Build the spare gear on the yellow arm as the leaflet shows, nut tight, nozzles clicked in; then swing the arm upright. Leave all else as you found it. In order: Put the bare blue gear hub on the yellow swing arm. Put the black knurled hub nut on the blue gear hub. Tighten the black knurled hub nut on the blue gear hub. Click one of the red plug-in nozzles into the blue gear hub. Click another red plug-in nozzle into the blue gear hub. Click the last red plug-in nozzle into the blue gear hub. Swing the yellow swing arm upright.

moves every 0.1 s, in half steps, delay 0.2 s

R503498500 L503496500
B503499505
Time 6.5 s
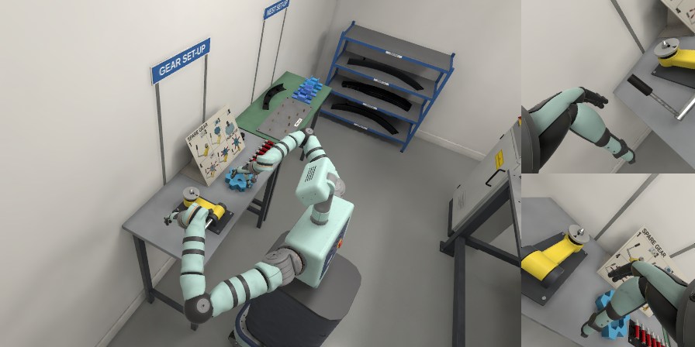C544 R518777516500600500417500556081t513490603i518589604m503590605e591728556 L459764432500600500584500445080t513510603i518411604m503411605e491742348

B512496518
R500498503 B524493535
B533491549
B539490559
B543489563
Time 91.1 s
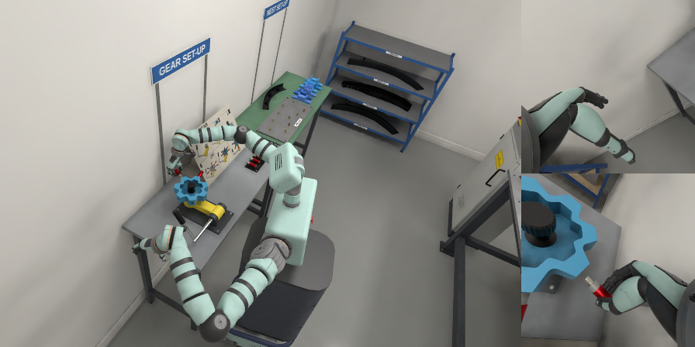C544 R439793536528594520426534442013t512528604i517554605m503554605e514738558 L440764401500600500597500475080t513510603i518411604m503411605e503740336

R504496498
R506494495498498499500
R510492492
R512494489
R512496489498500499500
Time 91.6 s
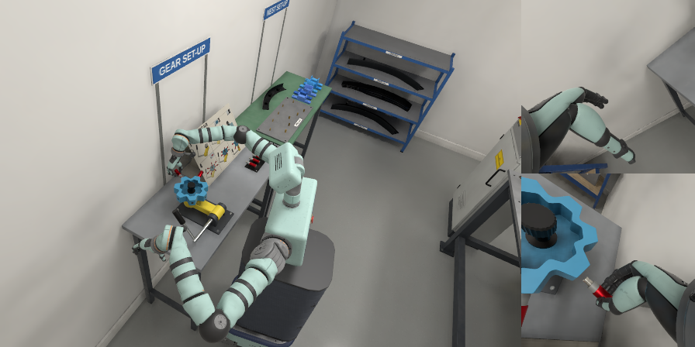C544 R440793535528594519426534442013t512528604i519554605m503554605e515738558 L440764401500600500597500475080t513510603i518411604m503411605e503740336

R512498489
R512498489
R512496489
R511496491t503522490m501488494
hold
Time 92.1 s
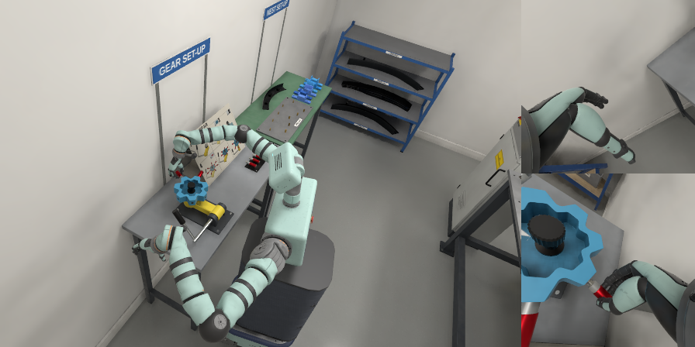C544 R442793532529594519426534442013t511529604i519554605m503554605e516737560 L440764401500600500597500475080t513510603i518411604m503411605e503740336

hold
R506496495
hold
R505496496t502511496i499494498m501494497
R504496498t501500500i500501500m500499500
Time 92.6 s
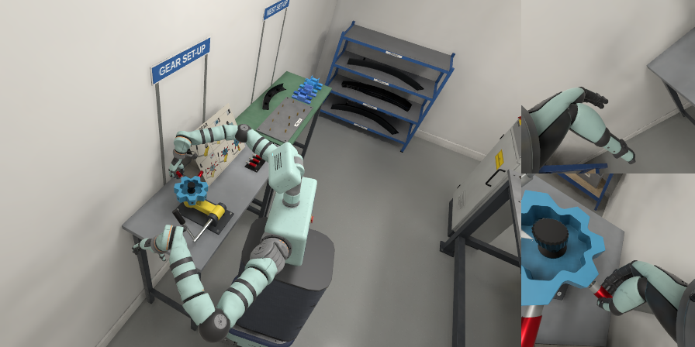C544 R443793532529594519426534442013t510529604i519554605m503554605e516737560 L440764401500600500597500475080t513510603i518411604m503411605e503740336

R503496500t500499500m500501500
R502498501t500499500i500502500m500502500
R500498503t500499500i500502500m500502500
Rt500498500i500503500m500503500
R497498508502500501500t501492500i500505500m500505500
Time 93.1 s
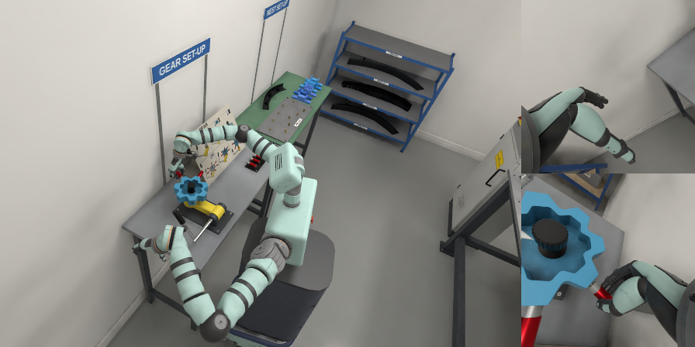C544 R443792532529594519427534441018t510526604i518556605m503557605e516737560 L440764401500600500597500475080t513510603i518411604m503411605e503740336

R491498516t502492500i500503500m501504500
R483496527502502501500
R475496539503502502500i499501500
R481496541t501499501
R501496537502502504500
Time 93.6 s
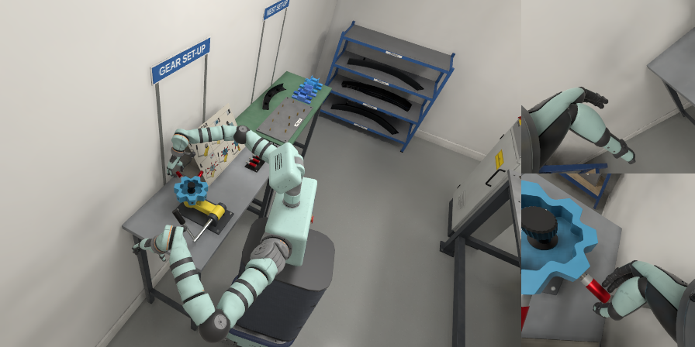C544 R438792537529594520426535442030t512518604i518561605m503561605e513738557 L440764401500600500597500475080t513510603i518411604m503411605e503740336

R518496527
R525494517502500501500
R524492504
R519492494
R514492488
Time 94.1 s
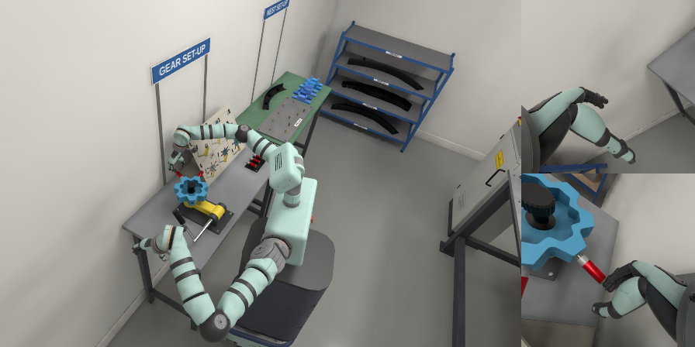C544 R440792544527594521425534443031t513518605i517561605m504561605e516738560 L440764401500600500597500475080t513510603i518411604m503411605e503740336

R514492483
R517492480
R518494478i502499500
R517494480i503498500
Ri504497500
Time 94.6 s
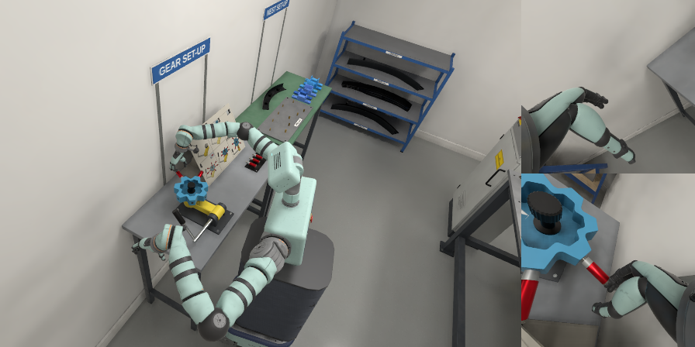C544 R442791542527594521424534445032t513518605i514563605m503562605e519736563 L440764402500600500597500475080t513510603i518411604m503411605e503740336

Ri505497500
Ri505496500
Ri505496500
R507496490i505496500
R501494498i505496500
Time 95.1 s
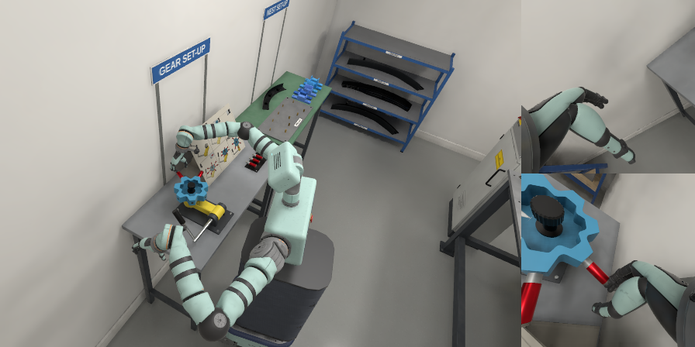C544 R443791542527594521424534445032t513518605i515563605m503562605e519736563 L440764402500600500597500475080t513510603i518411604m503411605e504740336

R497484505i505496500
R494470508i504496500
R505462511500490500500
R527462507502476501500i500501500
R558466501503456502500i497502500
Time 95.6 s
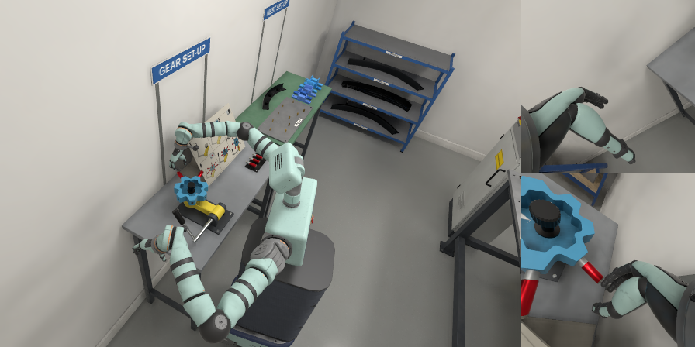C544 R442785543527594521426534442030t513518605i521558605m504562605e518734562 L440764401500600500597500475080t513510603i518411604m503411605e504740336

R593470496506434502500i497503500
R616472495507420505500
R625474499505414503500
R623482513503412502500
R616490530502412501500
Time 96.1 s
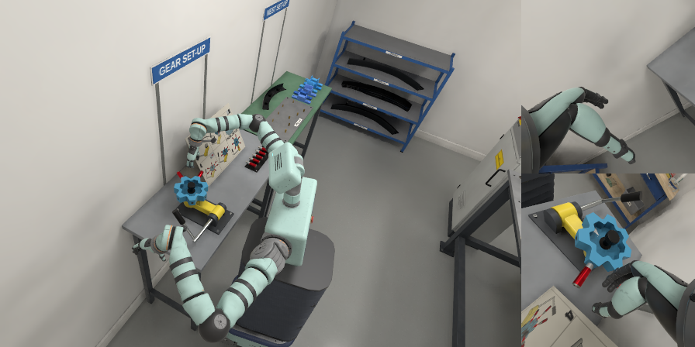C544 R463779544507593536465536413031t513518605i518561605m504562605e531729572 L440764401500600500597500475080t513510603i518411604m503411605e503740336

R605500552500414497500
R596508572499418494500
R586516587500422493500
R577522595500426493500
R569524600501432491500
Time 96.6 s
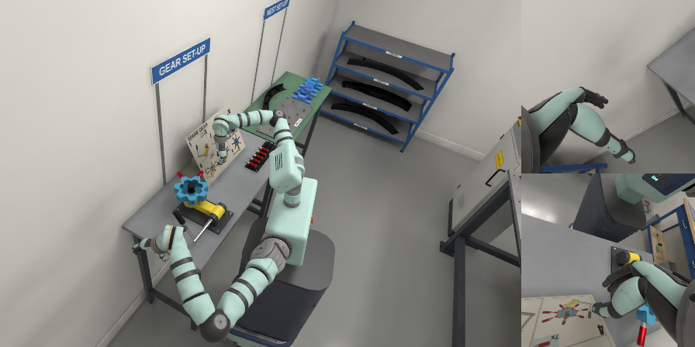C544 R492779560475593529545537419031t513518605i518561605m504562605e560726584 L440764401500600500597500475080t513510603i518411604m503411605e503741336

R566526602503434492500
R567526600502432490500
R569524600501430488500
R572524596501428488500
R576522594504426488500
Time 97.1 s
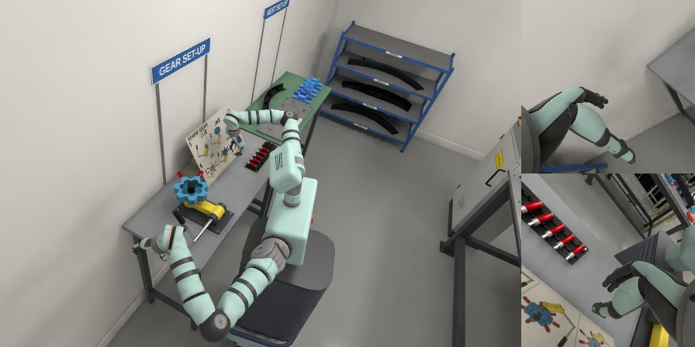C544 R510787587469595509588532464031t513518605i518561605m504562605e573726585 L440764401500600500597500475080t513510603i518411604m503411605e503741336

R578520591506424485500
R583520587505420482500
R585520584508418481500
R586518582511418481500
R587518578513420482500
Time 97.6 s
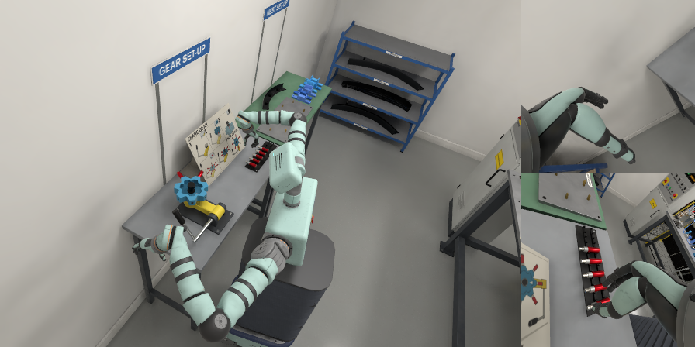C544 R532794611483598493592519535031t513518605i518561605m504562605e586727584 L440764401500600500597500475080t513510603i518411604m503411605e503741336

R587518575516420484500e573502480
R575524564515430489500
R556540546512448494500
R535544527508468496500
R514536512506486499500
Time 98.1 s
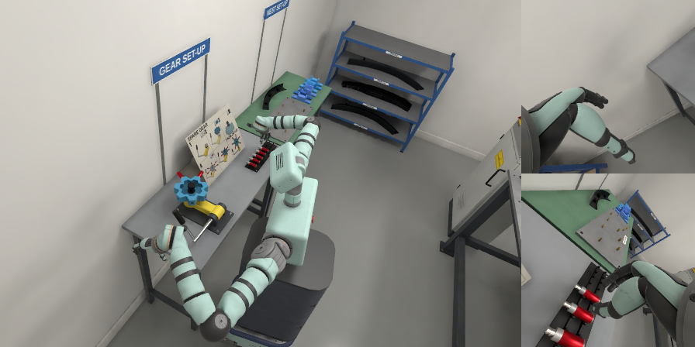C544 R553802630499600498552502586031t513518605i518561605m504562605e602727580 L441764401500600500597500475080t513510603i518411604m503411605e503741336

R505524503503496500500
hold
hold
hold
R501498498
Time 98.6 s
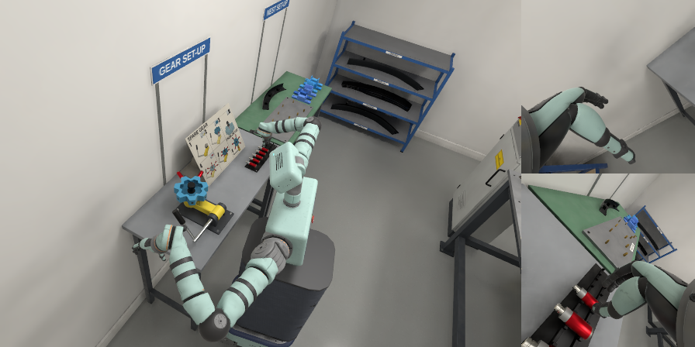C544 R555808632500600500546500589031t513518605i518561605m504562605e602727580 L440764401500600500597500475080t513510603i518411604m503411605e503741336

hold
R503498502 B500501501
R511496505 B500503502
R516496509 B501505504
R521494512502502501500 B501507505
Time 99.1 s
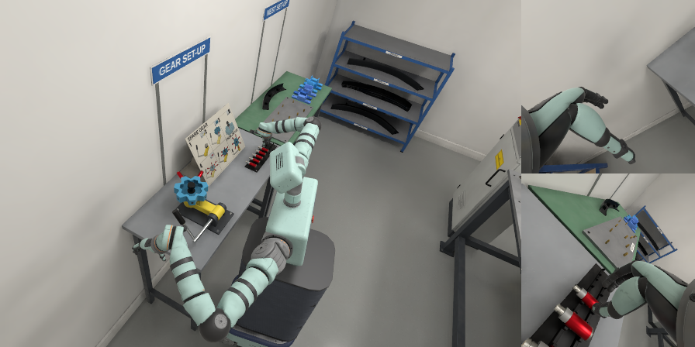C544 R555808632500600500546500589031t513518605i518561605m504562605e602727580 L440764401500600500597500475080t513510603i518411604m503411605e503741336

R524494514500504500500 B500509507
R529496518500504500500 B501511508
R536496522502504501500 B501512509
R536496525502504501500 B501513510
R538496529500504500500e509506497 B501514511
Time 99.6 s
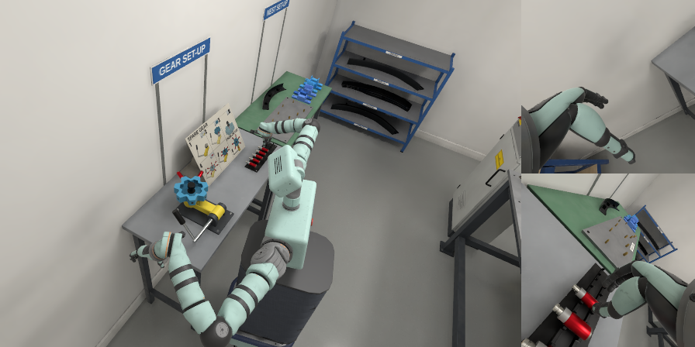C544 R555808632500600500546500589031t513518605i518561605m504562605e599727574 L440764392500600500597500478080t513510603i518411604m503411605e505741328

R541496529501504498500 B501515511
R543494530501504498500 B501515512
R543496530500506500500 B502515512
R543496530 B502515512
R540496530502504501500 B501515512
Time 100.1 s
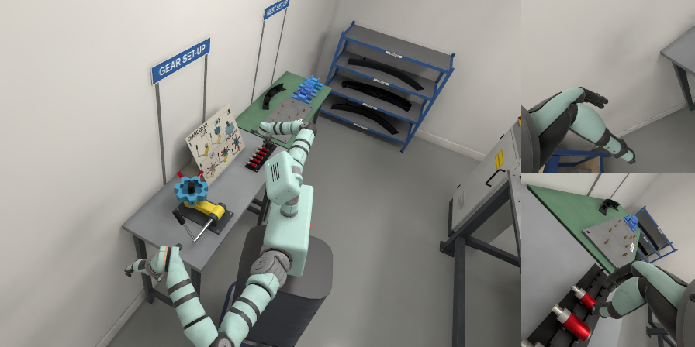C544 R555808632500600500546500589031t513518605i518561605m504562605e594728568 L440764379500600500598500482080t513510603i518411604m503411605e507741320

R541496529502506501500 B501515511
R538496526 B501514510
R534498524501504498500 B501512509
R530498521 B501511508
R525498520500502500500e502508501 B501509507
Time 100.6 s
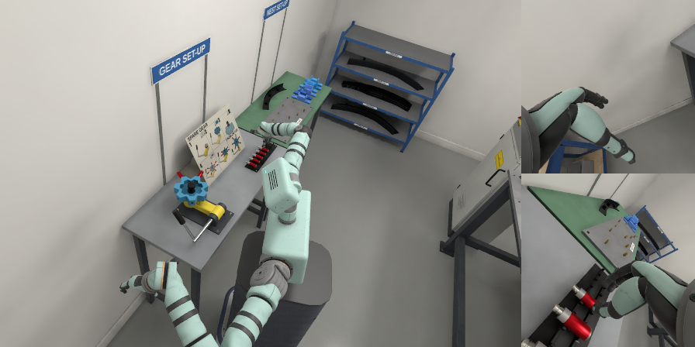C544 R555807632500600500546500589031t513518605i518561605m504562605e585728560 L441764365500600500599500486080t513510603i518411604m503411605e511741307

R520498517500502500500 B500507506
R516498511 B500506505
R513496506 B500504503
hold
R503498500
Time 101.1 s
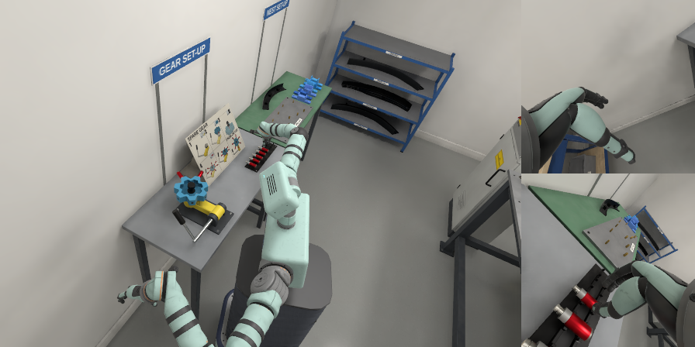C544 R555808632500600500546500589031t513518605i518561605m504562605e582729557 L441764359500600500599500488080t513510603i518411604m503411605e512741303

hold
hold
hold
hold
R502506497
R500518497
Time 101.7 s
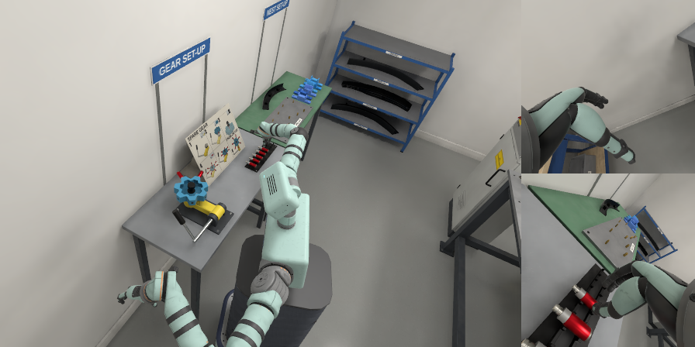C544 R555808632500600500545500589031t513518605i518561605m504562605e582729556 L441764359500600500599500488080t513510603i518411604m503411605e512741302

R500530497500498500500e473498508
R500536497e464496509
R500532497
R501520498
R504508498
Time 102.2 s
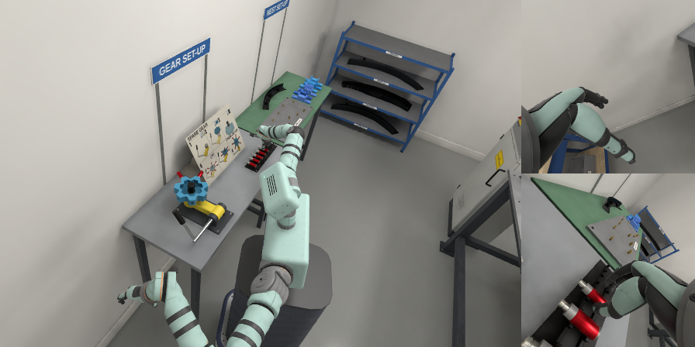C544 R555814632500600500545500589031t513518605i518561605m504562605e577729558 L441764359500600500599500488080t513510603i518411604m503411605e512741302

R504500498
hold
hold
hold
hold
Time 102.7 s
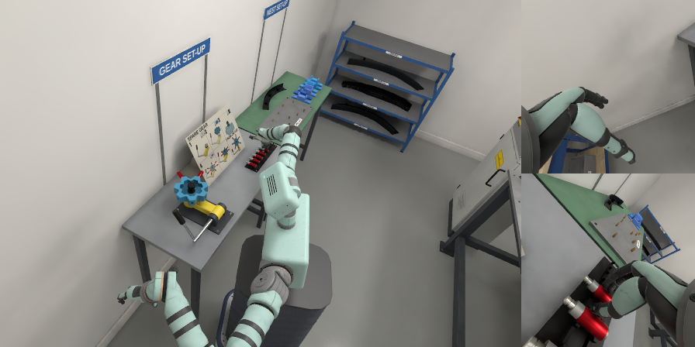C544 R555818632500600500545500589031t513518605i518561605m504562605e574729559 L441764359500600500599500488080t513510603i518411604m503411605e512741302

R500496497
R498496496
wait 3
Rt500506500i500495500m500495500
hold
Rt500506500i500499500m500495500
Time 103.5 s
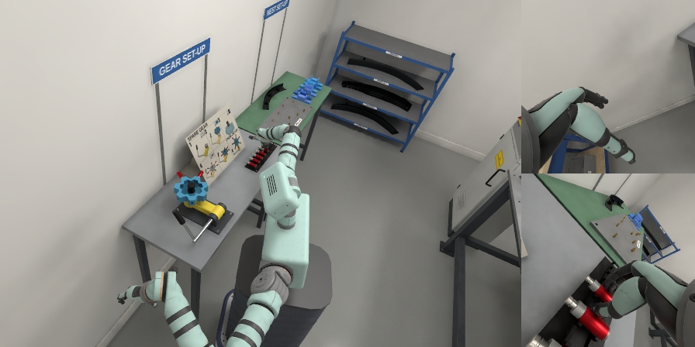C544 R554818631500600500545500589031t513518605i518561605m504562605e574729559 L441764359500600500599500488080t513510603i518411604m503411605e512741302

Rt500505500i500501500m500495500
Rt500505500m500495500
Rt500505500m500499500
Rt500506500
Rt500505498i500496499m500496498
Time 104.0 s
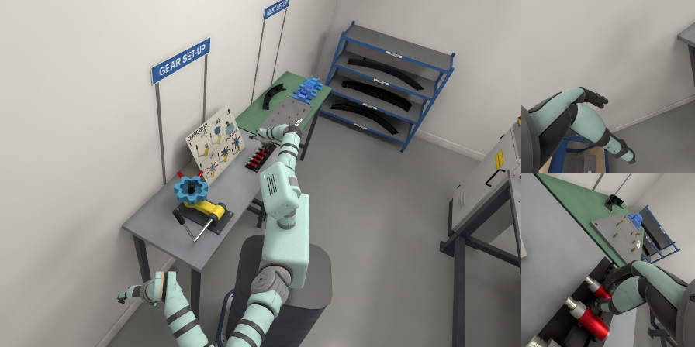C544 R554818632500600500545500589020t513526605i518560606m504556606e574729559 L441764359500600500599500488080t513510603i518411604m503411605e512741302

Rt501514494i499489497m500492497
Rt502522490i499483495m500488496
R502488497t503524489i499483495m500488495
R502474497t502520492i500487497m501489496
R495460494500502503500t502522490e517486493
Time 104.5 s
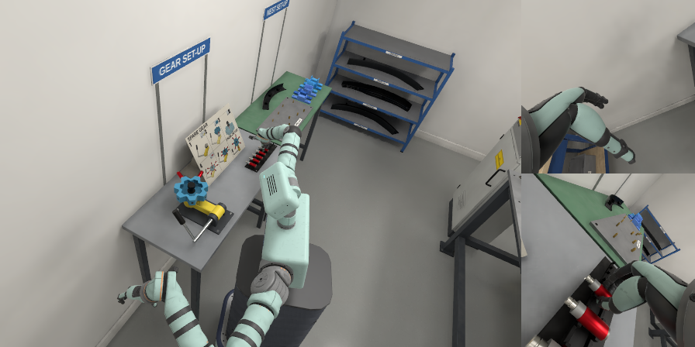C544 R554818631500600500545500589014t513530604i517555604m503555606e575729558 L441764359500600500599500488080t513510603i518411604m503411605e512741302

R489448485498506503500i500489497m501489496
R471448465495514507500t502523489i500488496
R449460440493524510500t501522490m500488495
R434468423489530512500
R424470413488534514500
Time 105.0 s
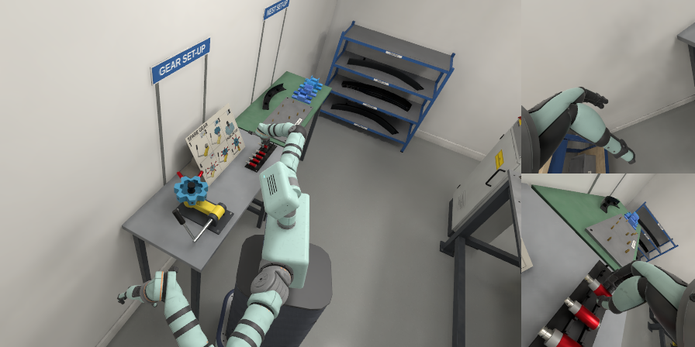C544 R549807626496600498552504585013t514530604i517556605m504555606e581725556 L441764359500600500599500488080t513510603i518411604m503411605e512741302

R421470411489536516500
R422468409490538518500e492504504
R422468409490540518500e485508507
R421468411493540517500
R417468413493540517500
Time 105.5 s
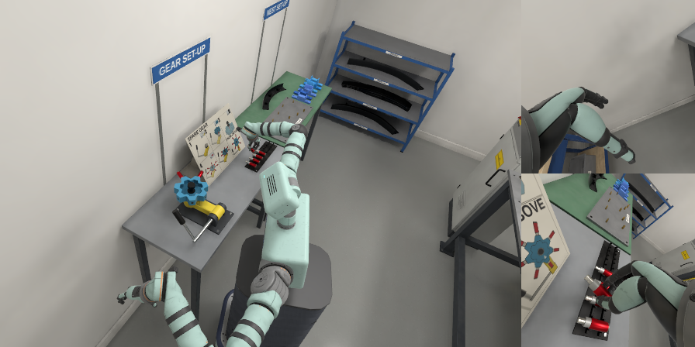C544 R530799604482598493573518566013t514530604i517556605m503555606e580724556 L441764359500600500599500488080t513510603i518411604m503411605e512741302

R413464415494542515500
R412462417497544515500
R411462418498546513500
R408460422498546513500
R408458426499548512500
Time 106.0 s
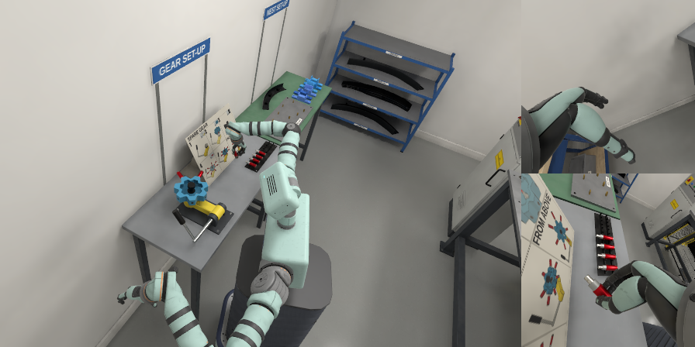C544 R504789579464593502590534528013t514530604i517556605m503555606e567725559 L441764359500600500599500488080t513510603i518411604m503411605e512741302

R407456428498548510500
R404454431499550509500
R403456432501552508500e398496482
R402460431503552509500
R403466430503554509500t500522490
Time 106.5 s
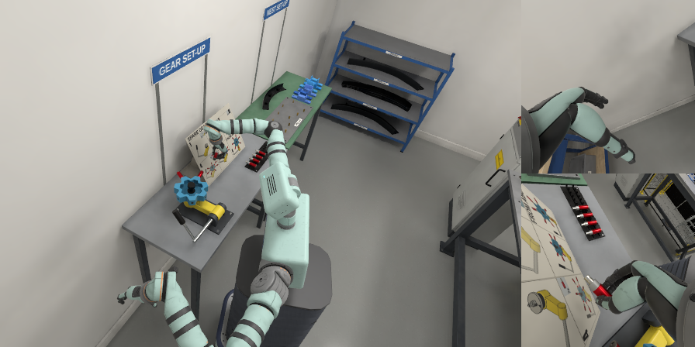C544 R477778560461590520589542485013t514530604i517556605m503555606e542726557 L441764359500600500599500488080t513510603i518411604m503411605e513741302

R403474425504558512500
R406488422505560513500
R408502419507562515500
R412520417510564517500
R417536416513564519500
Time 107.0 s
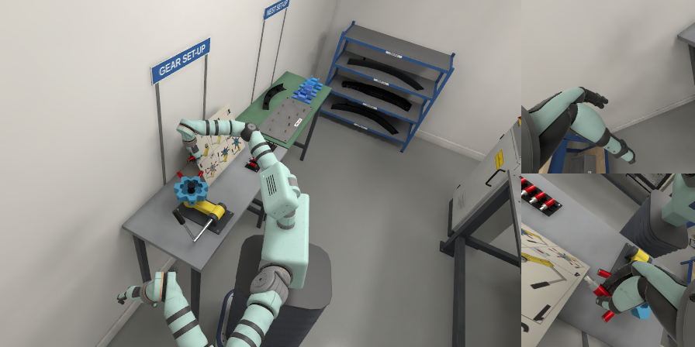C544 R450772539471585543564551443013t513530604i517556605m503555606e514729545 L441764358500600500599500488080t513510603i518411604m503411605e513741302

R423548415515562518500
R427556415517560514500
R441554424518554513500
R459550440515542510500
R485542463510526507500
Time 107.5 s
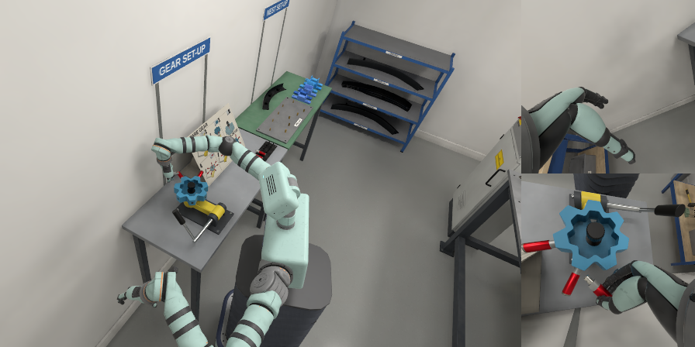C544 R431782519491576564520565426013t513530604i517556605m503555606e496737528 L441764358500600500599500488080t513510603i518411604m503411605e513740302

R507532483505512503500
R516520499500504503500
hold
R505500503
Rt499522490m500487494
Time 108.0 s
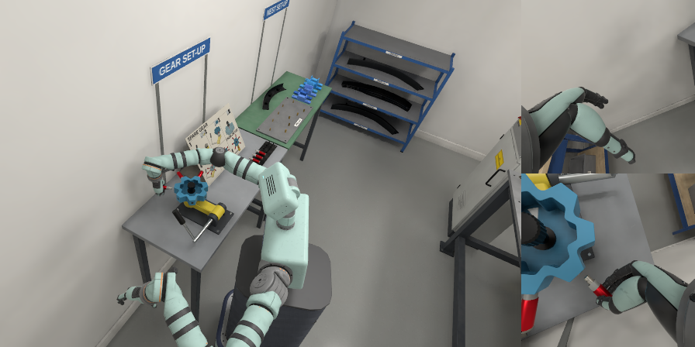C544 R427793509504571571499571429013t513530604i517556605m503555606e491744520 L441764358500600500599500488080t513510603i518411604m503411605e513740302

hold
hold
hold
R505498503
R505498503
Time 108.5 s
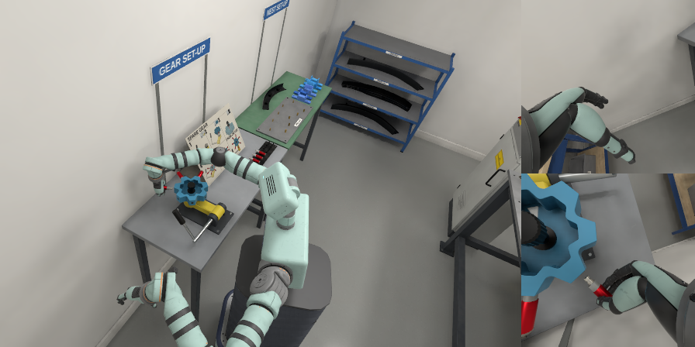C544 R427793509504571571499571429013t512530604i517555605m502555606e491744520 L441764358500600500599500488080t513510603i518411604m503411605e513740302

hold
R503496502
hold
hold
R506496502500502497500
R508496503501504496500
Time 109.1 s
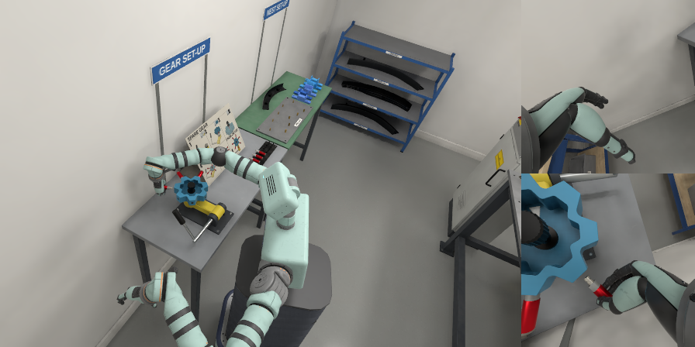C544 R427793510504571571499571429013t512530604i517555605m502555606e491744521 L441764358500600500599500488080t513510603i518411604m503411605e513740302

R510496502501502496500
R516498501501502496500
R518498503
R519498501
R517496500
